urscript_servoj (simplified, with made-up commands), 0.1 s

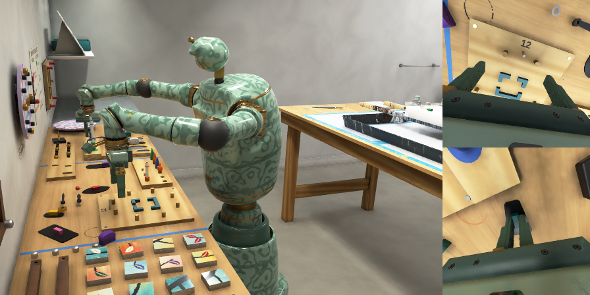R joints 111 59 -113 44 -105 97 -123, 553 -611 20, 0 0 -100, 97 -25 0, 11. L joints 109 48 -90 91 132 -116 81, 567 281 89, 0 0 -100, 0 -100 0, 110. Torso joints 215. Base. Camera 753 1453 557, -39 -88 -28, -92 40 3
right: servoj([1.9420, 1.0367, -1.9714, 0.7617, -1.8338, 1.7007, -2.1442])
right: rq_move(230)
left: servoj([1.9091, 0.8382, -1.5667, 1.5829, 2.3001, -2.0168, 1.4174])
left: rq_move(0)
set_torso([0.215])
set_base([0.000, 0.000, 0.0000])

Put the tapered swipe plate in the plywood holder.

right: servoj([1.9841, 1.0441, -1.9835, 0.7779, -1.8569, 1.7368, -2.1518])
right: rq_move(254)
left: servoj([1.9091, 0.8399, -1.5665, 1.5848, 2.3000, -2.0164, 1.4174])
